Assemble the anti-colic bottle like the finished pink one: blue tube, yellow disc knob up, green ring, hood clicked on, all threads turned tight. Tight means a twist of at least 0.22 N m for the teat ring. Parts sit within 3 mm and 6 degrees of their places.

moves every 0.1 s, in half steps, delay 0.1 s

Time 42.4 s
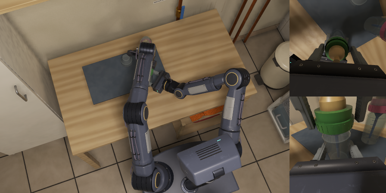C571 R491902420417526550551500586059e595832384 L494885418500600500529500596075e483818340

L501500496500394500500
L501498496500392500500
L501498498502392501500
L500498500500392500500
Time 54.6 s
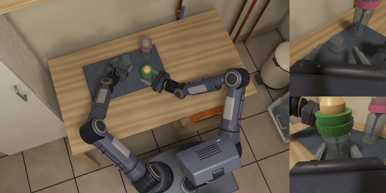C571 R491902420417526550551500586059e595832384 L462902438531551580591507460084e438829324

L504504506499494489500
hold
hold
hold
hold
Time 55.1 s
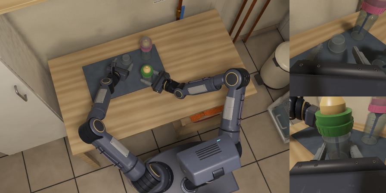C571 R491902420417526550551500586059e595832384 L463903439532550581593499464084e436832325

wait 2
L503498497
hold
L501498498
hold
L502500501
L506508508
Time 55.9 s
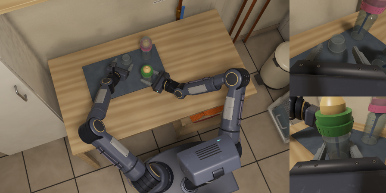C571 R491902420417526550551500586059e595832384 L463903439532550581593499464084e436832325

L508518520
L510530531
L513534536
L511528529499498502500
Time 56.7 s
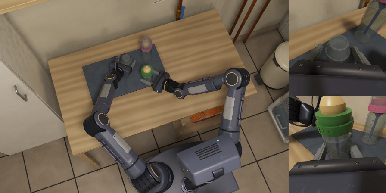C571 R491902420417526550551500586059e595832384 L466912448531550581593500464084e439840335

hold
L501496498500500500460
L501498498500500500490
L500498500500500500490
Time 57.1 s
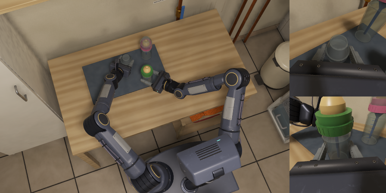C571 R491902420417526550551500586059e595832384 L466912448531550581593500464061e439840335

L501496498500500500490
L503480497500500500490
L506460494500498500500
L513430486497496501500
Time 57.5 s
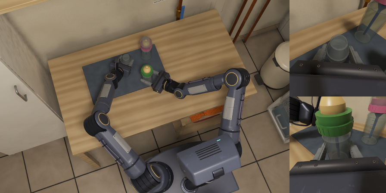C571 R491902420417526550551500586059e595832384 L466910448531550581593500464059e440839334

L526404475495494502500
L537388466493492502500
L544384458493492502500
L550384452493490502500
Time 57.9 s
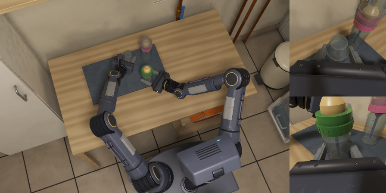C571 R491902420417526550551500586059e595832384 L471892443527553580595500468059e451820329

L556388447492490504500
L562398441492492504500
L566412438493492502500
L563448439493490502500
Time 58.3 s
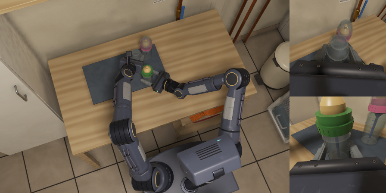C571 R491902420417526550551500586059e595832384 L482868433521557579597500474059e473801315

L556492447493492502500
L538538464495494502500
L522564480496496501500
L510560491
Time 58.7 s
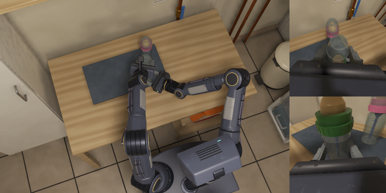C571 R491902420417526550551500586059e595832384 L494865422516561578598500480059e485795306

L501540496
L501518498
L501504498500500500490
L501498496500500500490
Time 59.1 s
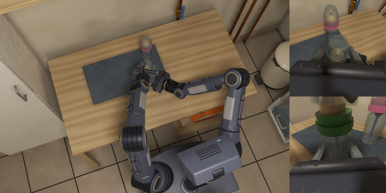C571 R491902420417526550551500586059e595832384 L495875421515562577598499481061e482797309

L501498498500500500490
L501498498
hold
hold
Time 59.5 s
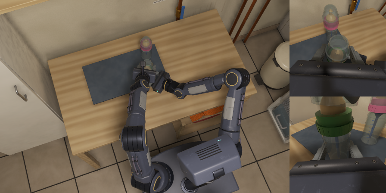C571 R491902420417526550551500586059e595832384 L495875421515562577598499481064e482797309

hold
L501502498
L501506498
L499508496501500503500
L498506493
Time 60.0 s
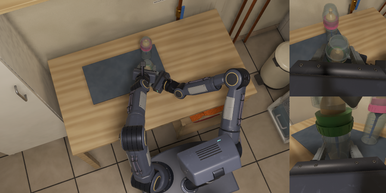C571 R491902420417526550551500586059e595832384 L495876421515562577598500481064e482797310

L499504491
L500504494503502497500
L501506496508502496500
L499508497513500498500
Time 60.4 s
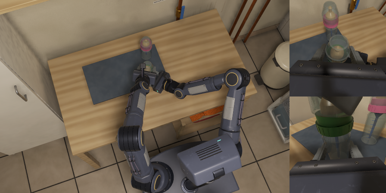C571 R491902420417526550551500586059e595832384 L495878420516560578598500480064e479797310

L501506498518500498500
L499504497518500496500
hold
L503496499504500499500
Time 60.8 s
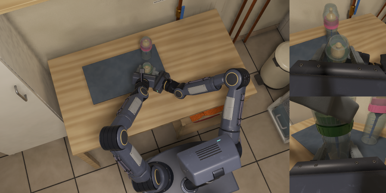C571 R491902420417526550551500586059e595832384 L494879420517551585598500481064e462803311

hold
hold
hold
L501502498
L501508498
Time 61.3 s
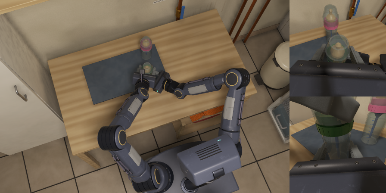C571 R491902420417526550551500586059e595832384 L495879420516550585598500481064e461803311

L501510498
L501514498
L501518498
L501524498
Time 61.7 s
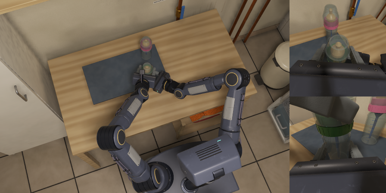C571 R491902420417526550551500586059e595832384 L495879420516549585598500481064e460804312

L501528498
L501532498e498510518
R500500500500500500500 L500500500500500500500
L501500498496500501500
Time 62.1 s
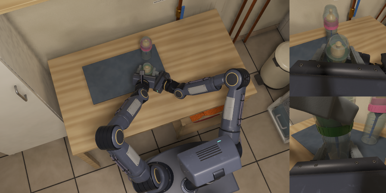C571 R491902420417526550552500586059e595832384 L495880420516548586598500481064e458805313

hold
hold
hold
hold
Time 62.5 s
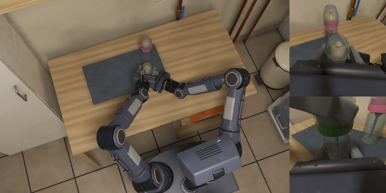C571 R491902420417526550551501586059e595832384 L495880420516549586598500481064e459804312

hold
L501498496
L501494496
hold
L501494498
hold
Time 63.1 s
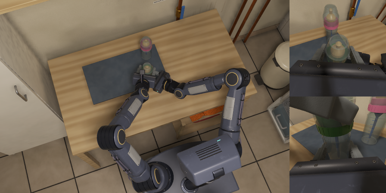C571 R491902420417526550551500586059e595832384 L495880420516549586598501481064e460804312

hold
R501498498500500500500
hold
hold
hold
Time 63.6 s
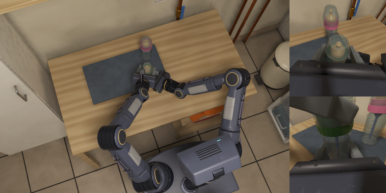C571 R491901420417526550552501586059e595832384 L495879420516549585598501481064e461804312

R501498498
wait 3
R501500498500500500523 L499498497498500499518
L499500497
L499500496
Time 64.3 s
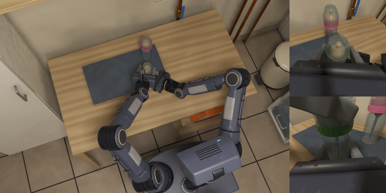C571 R491901420417526550552501586060e595832384 L495879420516550585598500481064e461803312

R508498494502500501500 L498494489
R522496486 L497484478
R540486476 L493466459
R556478466 L490450442
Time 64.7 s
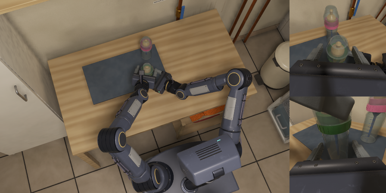C571 R494901418417526550552501586082e597831383 L494877417516550585598500481082e461802309

R565470459 L488438430
R564466461 L488438430
R551470469 L490450444
R536478476e524472468 L494464462
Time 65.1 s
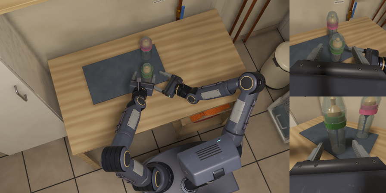C571 R507895410417526550552500586082e608824376 L491864403516550585598500481082e465795290

R517490489e508484482 L496486482
Re502496494
L498500499
hold
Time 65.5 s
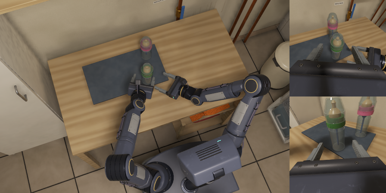C571 R511893408417526550552501586082e612820371 L491862400516550585598500481082e469794283

hold
hold
hold
hold
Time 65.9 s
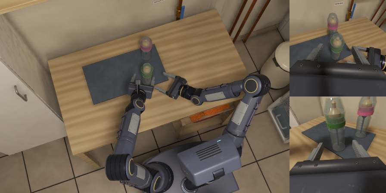C571 R510893408417526550552501586082e611820371 L491862400516550585598500481082e470794283

hold
hold
hold
hold
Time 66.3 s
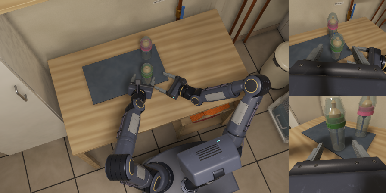C571 R510893408417526550552501586082e611820371 L491862400516550585598500481082e470794283

done
